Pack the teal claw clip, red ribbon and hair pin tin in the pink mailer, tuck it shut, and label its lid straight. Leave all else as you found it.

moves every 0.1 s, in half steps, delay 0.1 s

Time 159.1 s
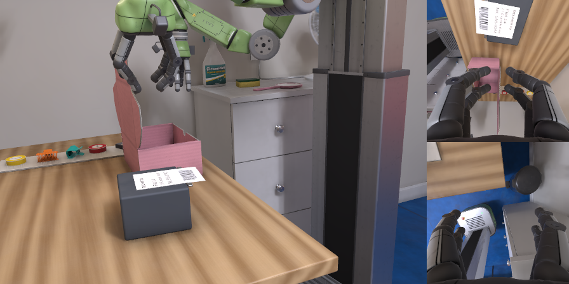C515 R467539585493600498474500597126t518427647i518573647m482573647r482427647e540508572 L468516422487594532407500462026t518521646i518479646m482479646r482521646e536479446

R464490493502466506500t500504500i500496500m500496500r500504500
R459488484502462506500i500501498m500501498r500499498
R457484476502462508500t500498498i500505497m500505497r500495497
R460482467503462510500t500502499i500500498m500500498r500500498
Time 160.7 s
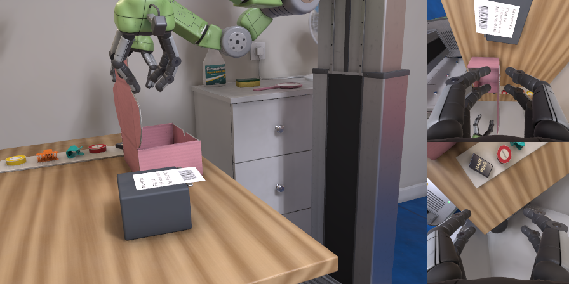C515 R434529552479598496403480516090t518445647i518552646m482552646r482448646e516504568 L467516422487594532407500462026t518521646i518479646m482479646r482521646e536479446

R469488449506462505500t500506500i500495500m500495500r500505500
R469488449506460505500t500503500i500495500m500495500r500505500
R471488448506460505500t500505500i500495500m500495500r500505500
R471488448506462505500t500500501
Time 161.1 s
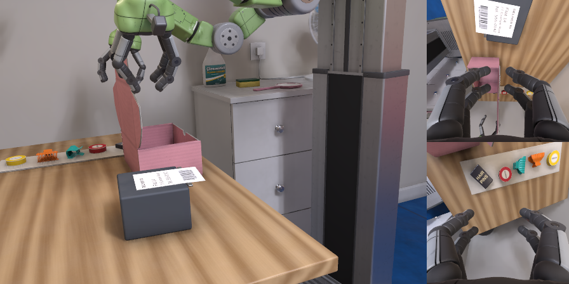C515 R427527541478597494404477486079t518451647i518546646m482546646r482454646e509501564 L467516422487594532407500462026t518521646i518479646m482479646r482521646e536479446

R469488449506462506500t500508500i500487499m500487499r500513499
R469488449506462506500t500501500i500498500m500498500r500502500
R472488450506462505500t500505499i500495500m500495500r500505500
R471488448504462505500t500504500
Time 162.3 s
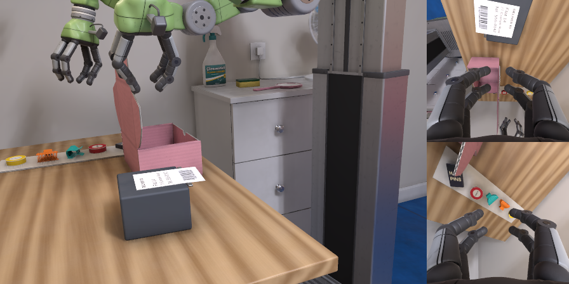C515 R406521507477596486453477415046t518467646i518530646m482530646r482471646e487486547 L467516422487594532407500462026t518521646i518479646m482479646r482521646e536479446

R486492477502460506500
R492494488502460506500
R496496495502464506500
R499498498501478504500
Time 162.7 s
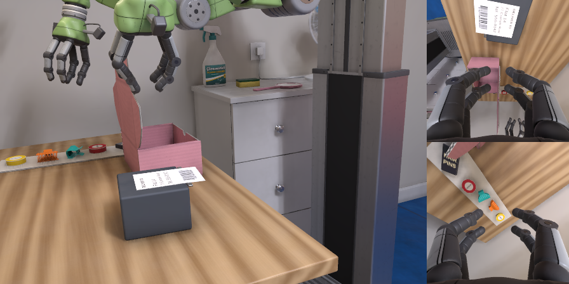C515 R403520502479596482480477405050t518467647i518533647m482533647r482467647e484482545 L467516422487594532407500462026t518521646i518479646m482479646r482521646e536479446

R503498501
hold
hold
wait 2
R505498503
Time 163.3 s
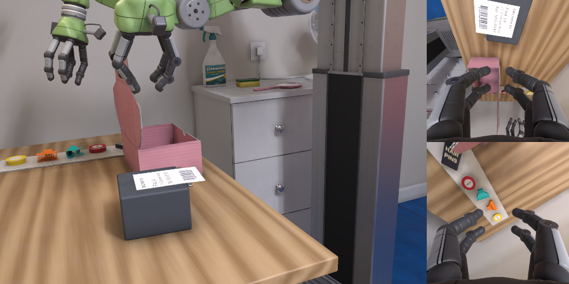C515 R402520501479596481487477403050t518467647i518533647m482533647r482467647e483481545 L467516422487594532407500462026t518521646i518479646m482479646r482521646e536479446

R505496503
hold
hold
hold
R503498503503478503500e496488501 Le497500499
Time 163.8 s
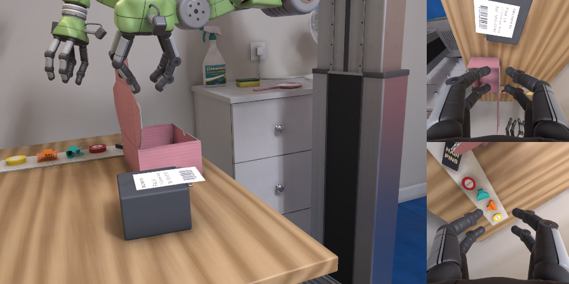C515 R403520501479596481487477404050t518467647i518533647m482533647r482467647e484482545 L467516422487594532407500462026t518521646i518479646m482479646r482521646e536479446

R501498504504454505500
R501500504504438507500
R501500502505430509500
R501498502507426508500
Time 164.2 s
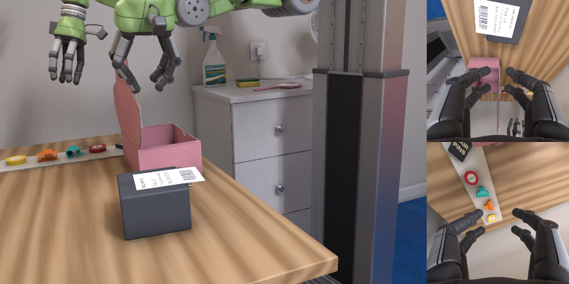C515 R403520502482596477516480403050t518467647i518533647m482533647r482467647e483480546 L467516422487594532407500462026t518521646i518479646m482479646r482521646e536479446

R499498504507426510500
R501498504506424511500
R501498502507424508500
R501498502507426508500
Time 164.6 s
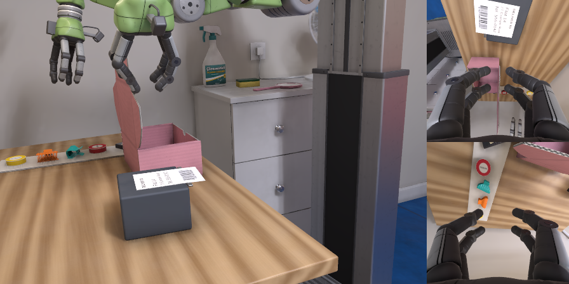C515 R402520502489596474566487426050t518467647i518533647m482533647r482467647e480476547 L467516422487594532407500462026t518521646i518479646m482479646r482521646e536479446

R501498502505426509500
R501498502506424511500
R501498502507426510500
R503498501507438508500
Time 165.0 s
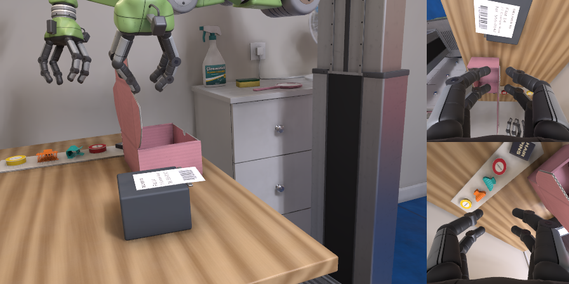C515 R402520502497597474596495472050t518467647i518533647m482533647r482467647e476470546 L467516422487594532407500462026t518521646i518479646m482479646r482521646e536479446

R503498501504452505500
R505498503503472503500
R503498503501492502500
hold
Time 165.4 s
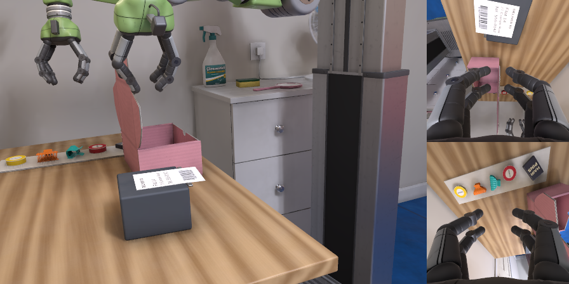C515 R402520502502598478600499508050t518467647i518533647m482533647r482467647e473464545 L467516422487594532407500462026t518521646i518479646m482479646r482521646e536479446

hold
hold
R504500501
R504506501e495502497 Le495500497
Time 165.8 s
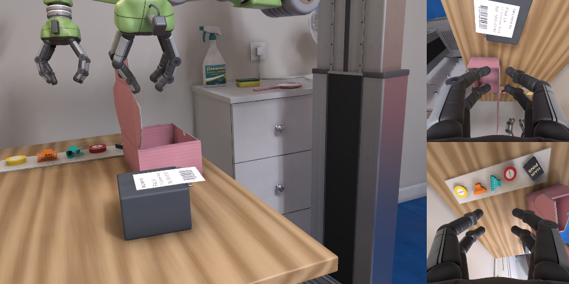C515 R402520502502597478600500508050t518467647i518533647m482533647r482467647e473464545 L467516422487594532407500462026t518521646i518479646m482479646r482521646e536479446

R504514501e495508497 L504496501e494504495
R503520501e495514497 Le492504496
R503524501e495516497 Le495502497
R503520503e495520497 L503496503
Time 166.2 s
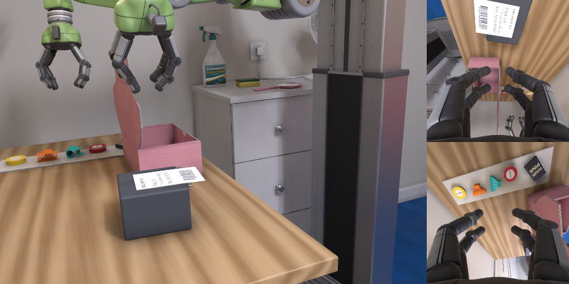C515 R402524502502597478600500508050t518467647i518533647m482533647r482467647e473467545 L467516422487594532407500462026t518521646i518479646m482479646r482521646e536480446

R505516503e497518499
R505510503e497508497
Re495500497
hold
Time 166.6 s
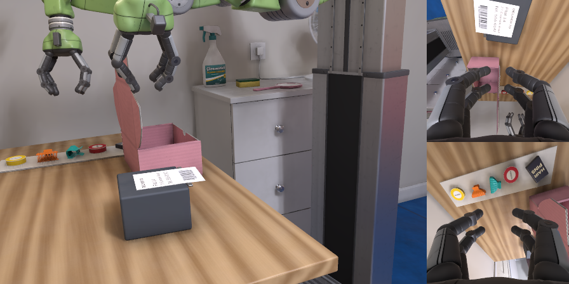C515 R402528502502597478600500508050t518467647i518533647m482533647r482467647e473471545 L467516422487594532407500462026t518521646i518479646m482479646r482521646e535481446

hold
hold
R503500501
hold
hold
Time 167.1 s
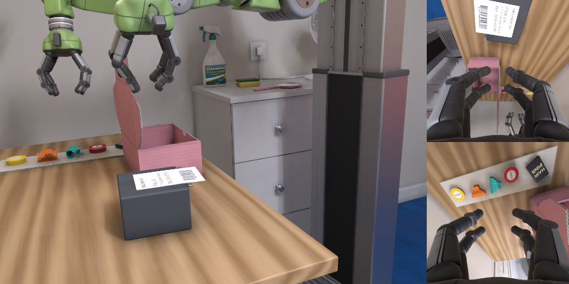C515 R402528502502597478600500508050t518467647i518533647m482533647r482467647e473471545 L467516422487594532407500462026t518521646i518479646m482479646r482521646e535481446

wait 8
R504500501 L505500503
R504510501e495508497 L505510503e497510499
R503526503e495524497 L504524501e497526497
R503540503e496536499 L503538501e497540497
R503550501e497542499 L503550501e497548499
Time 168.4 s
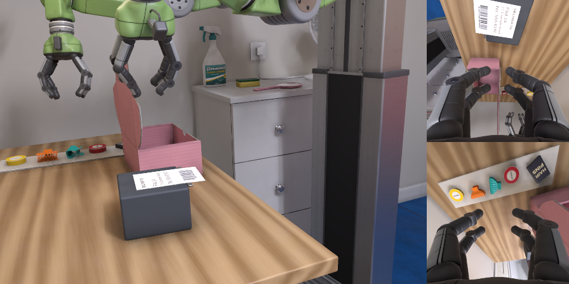C515 R402531502502597478600500508050t518467647i518533647m482533647r482467647e473474545 L468519422487594532407500462026t518521646i518479646m482479646r482521646e535484446

R503550501e497542497 L503552501e497548499
R504548501e497542497 L503548501e497546499
R504542501e497540497 L505542503e497544499
R504542501e495540497 L505540503e497542499
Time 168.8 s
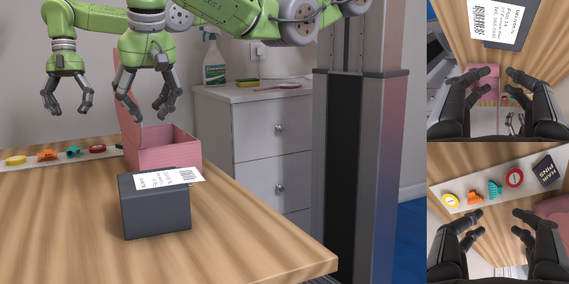C515 R402542502502597478600500508050t518467647i518533647m482533647r482467647e473484545 L467530422487594532407500462026t518521646i518479646m482479646r482521646e535495446

R503538501e495540497 L504538501e497542497
R503536501e496538499 L504536501e497540497
R503524501e496530499 L503524501e497530497
L503508503
